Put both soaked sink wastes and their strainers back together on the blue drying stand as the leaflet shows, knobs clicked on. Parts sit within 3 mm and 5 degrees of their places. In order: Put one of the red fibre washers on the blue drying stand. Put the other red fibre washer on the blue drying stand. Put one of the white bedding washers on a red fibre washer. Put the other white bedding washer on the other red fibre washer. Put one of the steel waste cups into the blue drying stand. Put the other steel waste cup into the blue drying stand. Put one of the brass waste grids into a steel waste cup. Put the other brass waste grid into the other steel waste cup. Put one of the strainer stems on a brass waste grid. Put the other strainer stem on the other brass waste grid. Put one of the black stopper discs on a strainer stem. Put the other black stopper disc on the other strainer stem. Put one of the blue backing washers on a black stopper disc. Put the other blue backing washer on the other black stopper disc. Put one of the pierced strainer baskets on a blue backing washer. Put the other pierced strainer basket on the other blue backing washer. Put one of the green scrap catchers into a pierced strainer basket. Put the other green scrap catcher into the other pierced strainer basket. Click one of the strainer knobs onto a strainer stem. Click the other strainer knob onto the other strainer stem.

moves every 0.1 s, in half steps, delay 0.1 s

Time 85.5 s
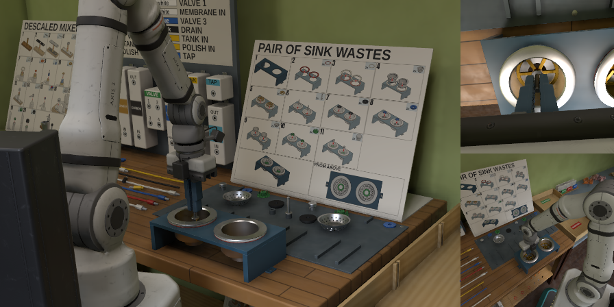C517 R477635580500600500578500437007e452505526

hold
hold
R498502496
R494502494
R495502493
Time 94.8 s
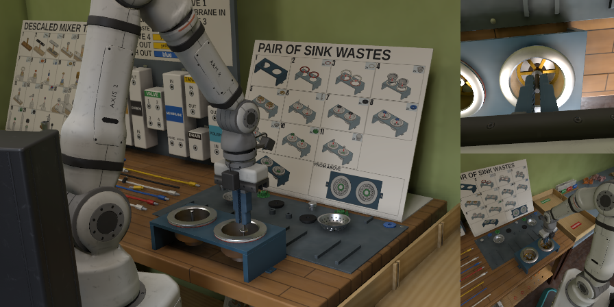C517 R504635558500600500578500437007e460504518

R500500500
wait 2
R498502496
R496502495
R494502494
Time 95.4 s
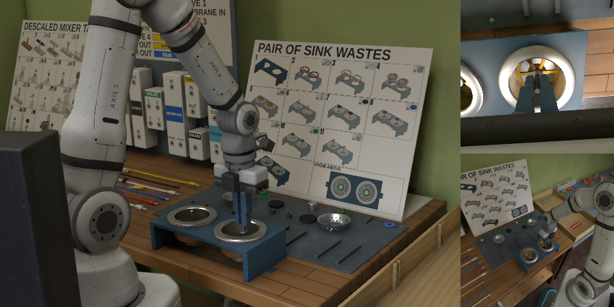C517 R503635558500600500578500437007e460504518

R494502494
R495504493
R495504493
R496504495
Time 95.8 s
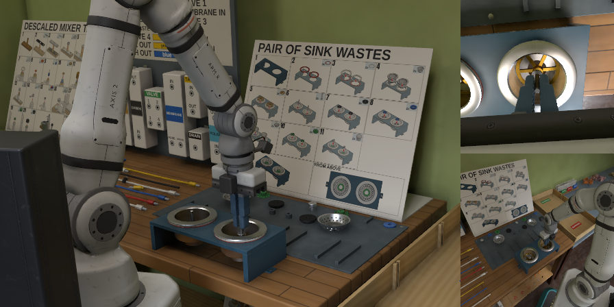C517 R502636557500600500578500437007e460504517

R498506499
R500510500
R500510500
R500510500
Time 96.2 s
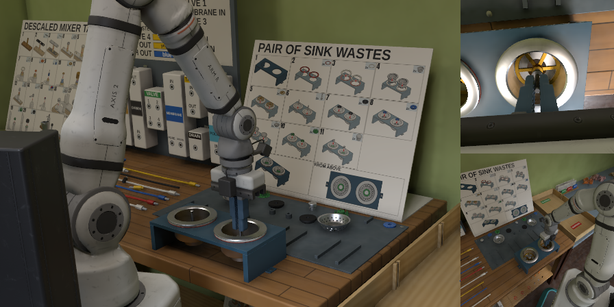C517 R502637556500600500578500437007e461504518

R500510500
R500510500
R500508500
hold
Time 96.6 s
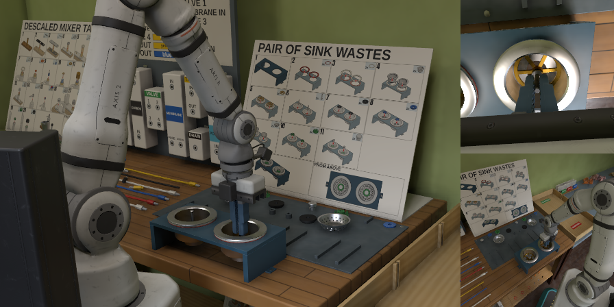C517 R502640556500600500578500437007e462505520

R500502500500500500513
hold
hold
hold
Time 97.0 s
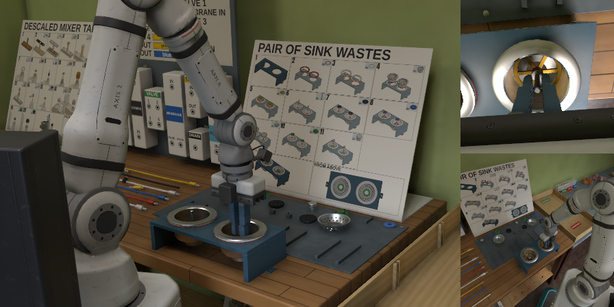C517 R502640556500600500578500437020e463505520

hold
hold
R500486500
R500472500
R502450501
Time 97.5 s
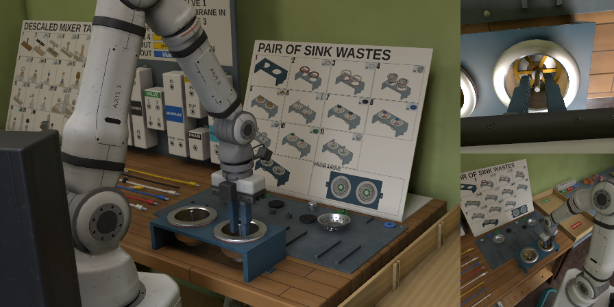C517 R502638556500600500578500437020e462505519

R507440508500502500500
R523452528500512500500
R541474549500522500528
R561490570500530500500
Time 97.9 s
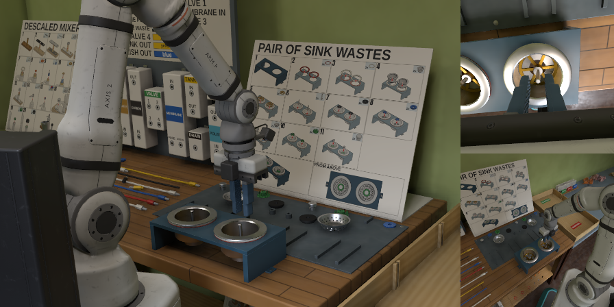C517 R505628560500600500574500433020e457503515

R572496584500534500500
R576500588500536500500
R575502590500536500500
R575500590500536500500
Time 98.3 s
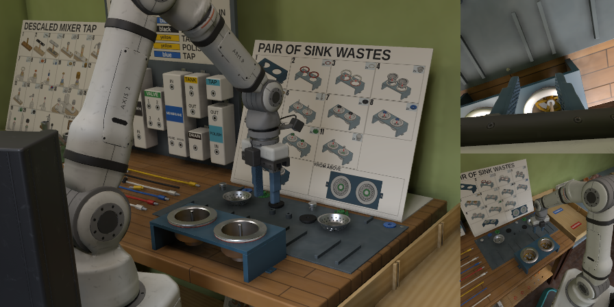C517 R521628579500600500554500416048e470510529

R576500588501538498500
R576504588501538498500
R572514584501538498500
R560534572502530501500
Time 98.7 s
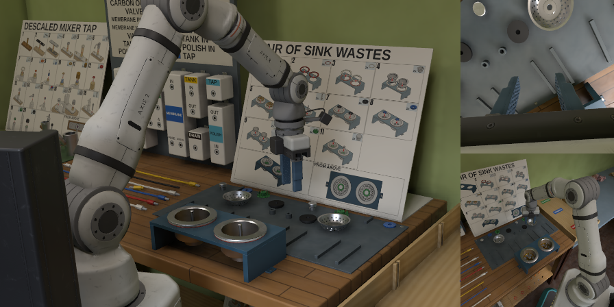C517 R535628595500600499532499405048e479517538

R545554554502522501500
R527562532501512498500
R513558514
R504542505
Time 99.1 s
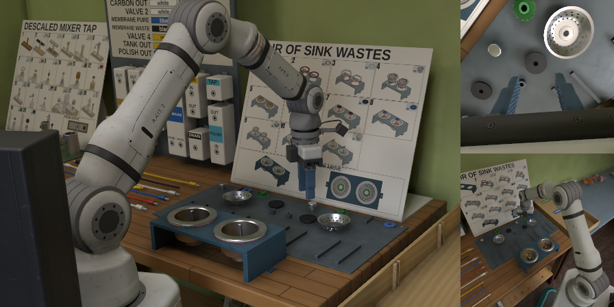C517 R543640605500600499519499402048e489530549

R502526501
R500512500
hold
hold
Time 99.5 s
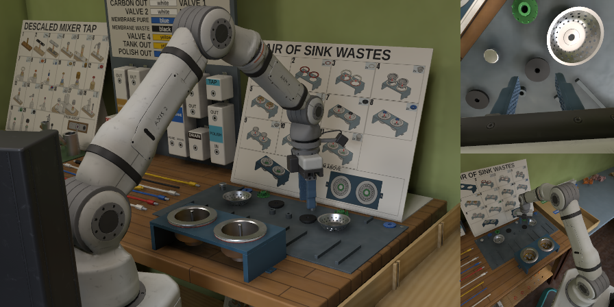C517 R543644605500600499519499402048e490532551

hold
R501506498
R501514498
R500528500
R500536500
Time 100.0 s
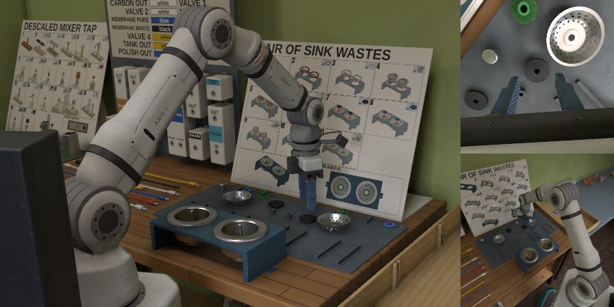C517 R543645605501600500519500402048e490532551

R498538499
R500532500
R498522499
R500514500
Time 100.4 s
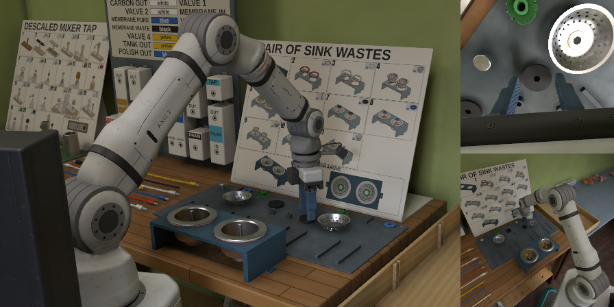C517 R543653605500600500519499402048e493536553

R500506500
hold
hold
R500498500502500501494
hold
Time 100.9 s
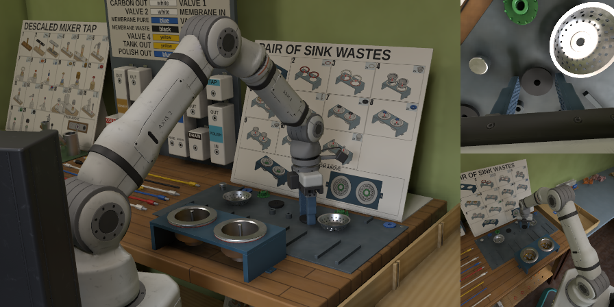C517 R543654605500600500519500402048e493536553

R501500498500500500500
R498500499500500500494
hold
R500500500500500500494
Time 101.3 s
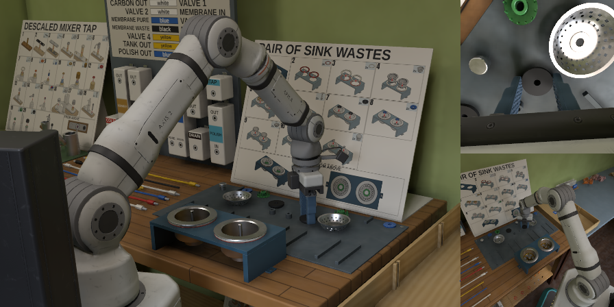C517 R543654605500600500519500402041e493536553

hold
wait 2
R500488500
R498474499
R498450499
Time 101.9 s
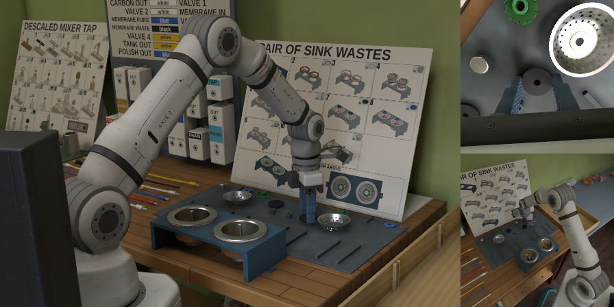C517 R543652605500600500519500402040e492535553

R498430496
R491414488
R481412477500498500500
R466426459500484500500
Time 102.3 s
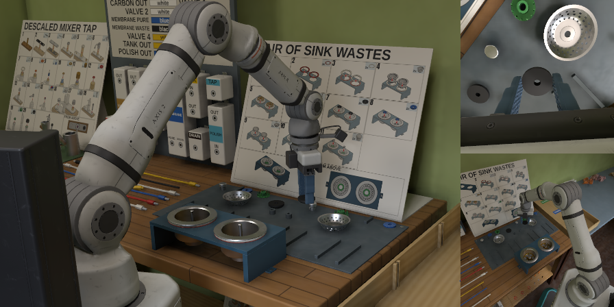C517 R541636603501600500519500402040e486526547

R452446444499470502500
R441470431497464501500
R436486423497462501500
R432496419499462502500
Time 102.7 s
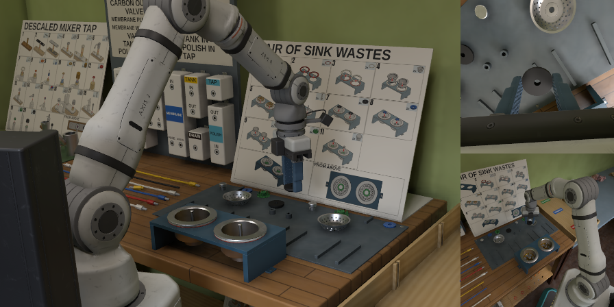C517 R530629590500600500542500409040e477515536

R432500419499464502500
R432500419500466500500
R432500421498466499500
R438500427498468499500
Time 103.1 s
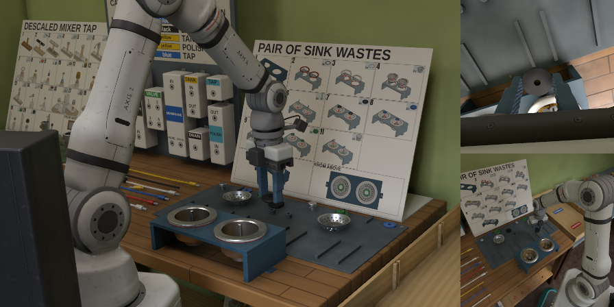C517 R516629573500600500563500422040e466507525

R445500435499474502500
R454504448499478502500
R466506459499482502500
R478510474500486500500
